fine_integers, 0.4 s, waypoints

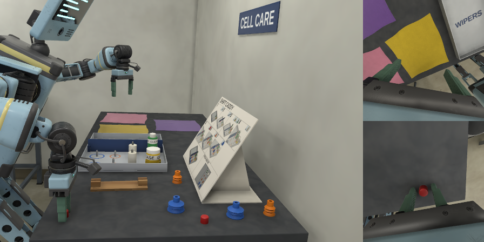R 212 -571 12, 0 0 -100, -17 -99 0, 39. L 469 268 207, 0 -1 -100, -77 -64 1, 110. Base. Camera 251 -1420 462, 30 93 -22, 95 -30 5
21152,-57134,1209,-31274,2650,-2,3885,46857,26808,20668,28344,-13344,-8,11000,0,0,0

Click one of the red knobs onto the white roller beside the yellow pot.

21163,-57126,1217,-31319,2675,-6,0,46851,26793,20684,28380,-13321,-51,11000,0,0,0
